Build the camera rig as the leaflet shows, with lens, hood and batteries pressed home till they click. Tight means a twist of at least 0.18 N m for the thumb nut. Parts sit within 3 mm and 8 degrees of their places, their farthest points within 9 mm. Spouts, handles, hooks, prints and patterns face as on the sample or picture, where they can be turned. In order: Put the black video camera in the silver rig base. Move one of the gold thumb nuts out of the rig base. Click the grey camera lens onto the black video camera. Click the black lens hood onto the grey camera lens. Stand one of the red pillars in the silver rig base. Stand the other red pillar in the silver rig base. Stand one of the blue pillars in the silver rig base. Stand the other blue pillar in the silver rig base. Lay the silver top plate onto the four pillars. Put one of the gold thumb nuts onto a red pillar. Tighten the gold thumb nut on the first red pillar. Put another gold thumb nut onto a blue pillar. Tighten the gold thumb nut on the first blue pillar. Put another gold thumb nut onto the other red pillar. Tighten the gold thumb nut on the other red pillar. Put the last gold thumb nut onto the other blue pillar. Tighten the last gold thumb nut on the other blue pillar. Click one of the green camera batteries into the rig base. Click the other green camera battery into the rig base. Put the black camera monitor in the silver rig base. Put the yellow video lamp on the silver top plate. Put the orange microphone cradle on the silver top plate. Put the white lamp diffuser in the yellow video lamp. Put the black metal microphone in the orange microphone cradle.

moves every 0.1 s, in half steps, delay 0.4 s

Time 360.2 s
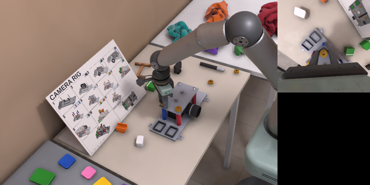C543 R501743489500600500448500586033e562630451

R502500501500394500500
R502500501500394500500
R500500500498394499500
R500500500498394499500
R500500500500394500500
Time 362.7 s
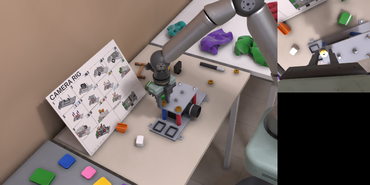C543 R501743489500600500562500579033e574631490

hold
hold
R500500500500532500500
R500500500500566500500
R500502500500586500500
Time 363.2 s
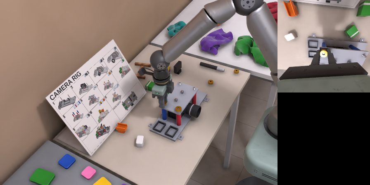C543 R501743489500600500538500593023e574631492

R500502500500598500500
R500502500500604500500
R500500500500606500500
R500500500500606500500
R500500500501606498500
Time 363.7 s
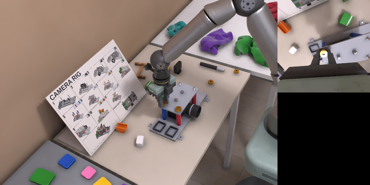C543 R501743489500600499585500553023e573630486

R500500500501606498500
R500500500500606500500
R500500500500606500500
R498500499501606498500
R498500499501606498500
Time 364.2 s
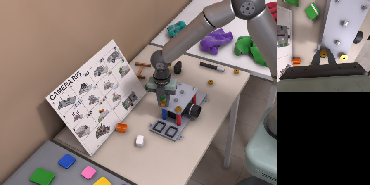C543 R501743489500600499590500456023e571628479

R498500499500604500500
R498500499500604500500
R498500499500606500500
R498500499500606500500
R498500499500606500500
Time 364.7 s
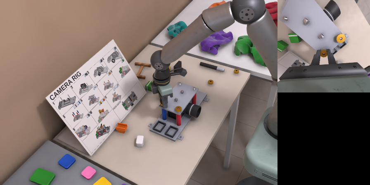C543 R501743489500600500510500401023e569628471

R498500499500606500500e489502466
R498500499500604500500
R498500499500604500500
R500500500500606500500
R500500500500606500500
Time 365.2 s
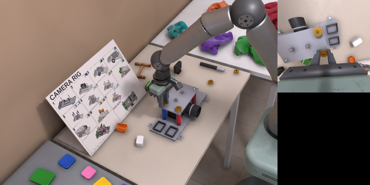C543 R501743489500600500421500439023e567628464

R500500500501606498500
R500500500501606498500
R500500500500604500500
R500500500500604500500
R500500500500606500500
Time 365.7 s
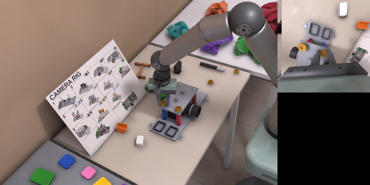C543 R501743489500600500406500535023e564629456

R500500500500606500500
R500500500501604498500
R500500500501592498500
R500500500500578500500
R500500500500548500500
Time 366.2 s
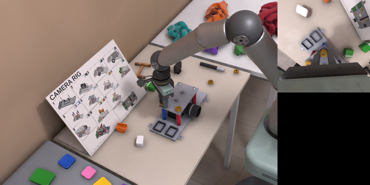C543 R501743489500600500480500598023e561631448

hold
R500500500
hold
R500500500500502500510
R500500500500502500508
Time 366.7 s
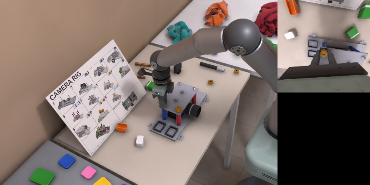C543 R501743489501600500534500594025e559634443

hold
hold
hold
hold
R503482503500498500500
R509466506500492500500
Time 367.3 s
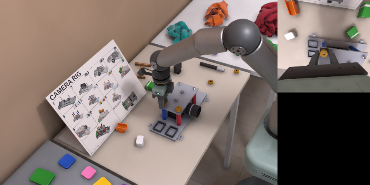C543 R501743489500600500535500594033e559634443

R529464524500466500500
R548470544500438500510
R561472558500424500500
R567474560500420500500
R566482562500418500500
R566490563500416500500
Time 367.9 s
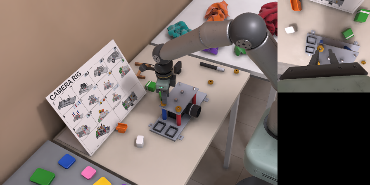C543 R507736495500600500510500600034e566628448

R565500565500418500500
R565510565500418500500
R564520563501416498500
R564526561501416498500
R563534559500418500500
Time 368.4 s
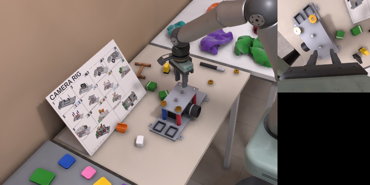C543 R525732512500600500437500578043e578621461

R561540558500418500500
R562546554500416500500
R561550552500418500500
R559550549500420500500
R554550546500424500500
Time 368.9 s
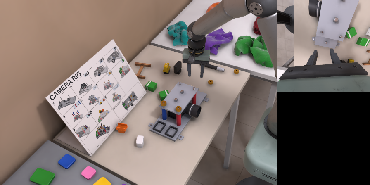C543 R542740530500600500400500509043e581622473

R544546537500436500500
R532540527500454500500
R517534515502476501500
R507530506
R502516501501498498500
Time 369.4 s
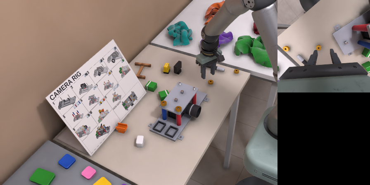C543 R557754543500600499419499441043e582627489

hold
R500500500
hold
hold
hold
